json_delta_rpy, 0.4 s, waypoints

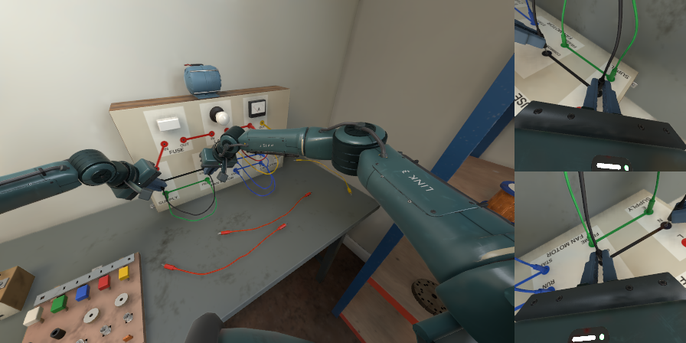R 661 27 139, 47 45 -76, -29 89 35, 10. L 611 182 139, 57 -29 -77, -27 82 -51, 10. Base. Head -14 35. Camera 115 -21 501, 79 -20 -57, -24 -97 0

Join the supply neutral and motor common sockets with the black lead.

{"right": {"position": {"x": 22.3, "y": 7.3, "z": -0.3}, "rotation": {"roll": 0.1, "pitch": -0.3, "yaw": -0.6}, "grip": 0.00}, "left": {"position": {"x": 24.3, "y": 9.5, "z": -0.2}, "rotation": {"roll": 0.2, "pitch": -0.8, "yaw": 0.7}, "grip": 0.00}, "base": {"forward": -0.5, "left": -0.1, "turn_left": 0.0}, "head": {"pan": -0.1, "tilt": 0.0}}
